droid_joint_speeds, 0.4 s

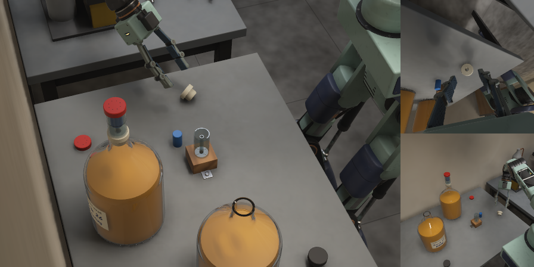R joints 21 85 -22 45 31 94 4, 475 -195 74, -45 47 -76, -72 -70 -1, 64. Torso joints 399. Base. Camera 735 969 1286, -17 -61 -77, -97 26 1

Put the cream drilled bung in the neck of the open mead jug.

[-0.01, 0.01, 0.01, 0.07, 0.01, -0.08, -0.01, 0.53, 0.000, 0.000, 0.000, 0.000]
